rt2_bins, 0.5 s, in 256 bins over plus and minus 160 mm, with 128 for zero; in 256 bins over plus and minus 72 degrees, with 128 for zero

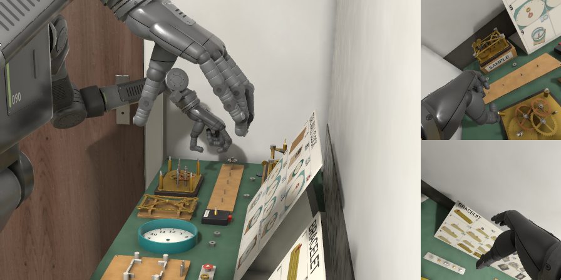R 429 -370 434, 0 0 -100, 100 0 0, 96, tips 15 -12 123, 21 106 124, 4 106 125, -13 107 122, -28 104 102. L 330 601 80, 1 -9 -100, -100 -4 -1, 22, tips 16 -21 106, 17 -72 108, 6 -44 74, -10 -41 63, -21 -39 58. Base. Camera 540 -1077 621, -12 95 -28, 99 13 2

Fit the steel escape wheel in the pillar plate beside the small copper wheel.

0 129 128 128 128 128 128 0 128 128 128 128 128 128 128 128 128 128 128 128 128 128 128 166 192 118 134 129 117 197 128 128 128 128 128 128 128 128 128 128 129 129 128 128 128 128 128 128
